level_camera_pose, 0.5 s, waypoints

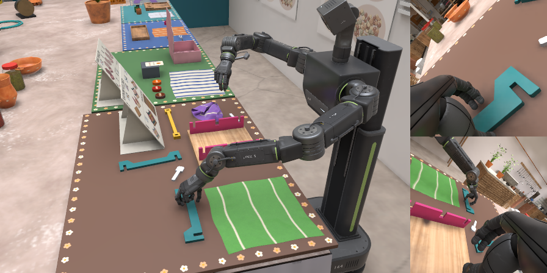R 72 620 1425, -6 98 -17, -37 -18 -91, 26, tips 13 20 105, 20 59 105, 5 58 106, -9 34 56, -18 33 50. L -71 832 932, 0 100 0, 98 0 20, 42, tips 13 -12 105, 20 -68 105, 5 -67 105, -8 -33 55, -18 -32 50. Base. Camera 851, -1 52 85, 100 2 0
R518655606494598483463482409026t500500500i500500500m500500500r500500500l500500500 L482708483500600500598500520042t500500500i500500500m500500500r500500500l500500500 B500500500

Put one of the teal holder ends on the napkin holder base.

R518655606494598483463482409027 L482710483500600500598500520044t500501500m500501500
